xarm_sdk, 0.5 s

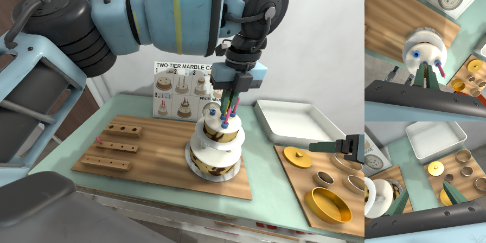R 477 -266 226, 60 0 -80, -1 -100 -1, 88. L 520 5 259, 0 0 -100, 39 -92 0, 7. Base. Head 20 43. Camera 206 28 473, 69 25 -68, 34 -94 0
right.set_servo_cartesian([476.9, -265.7, 226.1, -179.3, -37.1, -1.1])
right.set_gripper_position(680)
left.set_servo_cartesian([519.6, 4.5, 259.3, 179.8, -0.2, 23.2])
left.set_gripper_position(57)
base.move(0.0, 0.0, 0.0)
head.move(19.8, 43.0)

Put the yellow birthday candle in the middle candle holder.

right.set_servo_cartesian([476.8, -265.8, 226.3, -179.3, -37.1, -1.1])
left.set_servo_cartesian([519.7, 4.5, 259.6, 179.8, 0.1, 23.2])
left.set_gripper_position(199)
base.move(-0.1, 0.1, 0.0)
head.move(19.7, 43.0)
